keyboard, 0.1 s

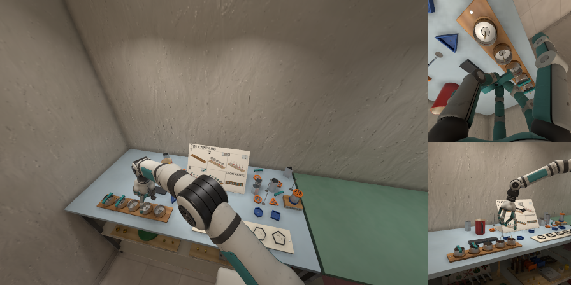R -378 703 470, -25 96 9, -95 -26 18, 12, tips 0 -14 146, 89 -29 145, 8 11 146, -8 12 146, -89 -29 145. Base. Camera 1709, 0 59 81, 100 0 0

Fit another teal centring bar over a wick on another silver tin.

> a10 f14 s3 k1 l1 x12 middle 0 0 1
